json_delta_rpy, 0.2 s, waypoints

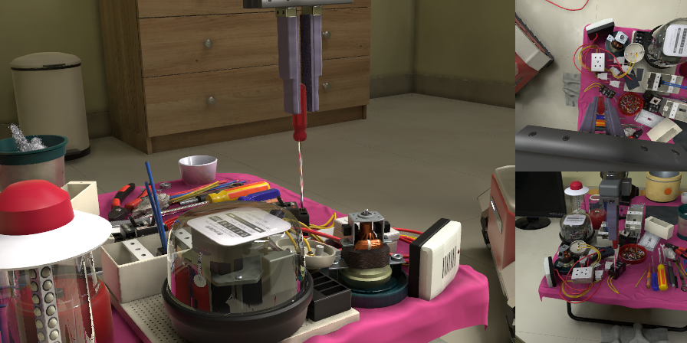R 596 392 175, -1 0 -100, 74 67 -1, 15. Camera 461 1158 307, 24 -93 -27, -97 -24 -3

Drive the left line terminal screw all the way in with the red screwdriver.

{"arm": {"position": {"x": -0.4, "y": -0.3, "z": -3.3}, "rotation": {"roll": 0.0, "pitch": 0.0, "yaw": -15.0}, "grip": 0.05}}
